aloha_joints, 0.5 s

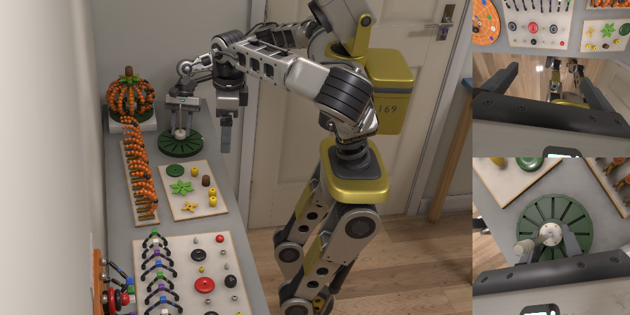R joints 43 55 -61 76 -84 64 -75, 465 -294 48, 6 47 -88, 99 -14 0, 36. L joints -22 131 44 119 130 -83 50, 336 224 408, 0 0 -100, 0 -100 0, 110. Torso joints 456. Base. Camera 373 1330 1160, -5 -80 -60, -100 2 5
[-0.380, 2.295, 0.762, 2.080, 2.271, -1.455, 0.880, 1.00, 0.753, 0.955, -1.057, 1.320, -1.460, 1.116, -1.312, 0.33, 0.456, 0.000, 0.000, 0.000]

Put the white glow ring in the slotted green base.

[-0.380, 2.295, 0.762, 2.080, 2.271, -1.455, 0.880, 1.00, 0.739, 0.932, -1.062, 1.281, -1.465, 1.097, -1.339, 0.24, 0.456, 0.000, 0.000, 0.000]
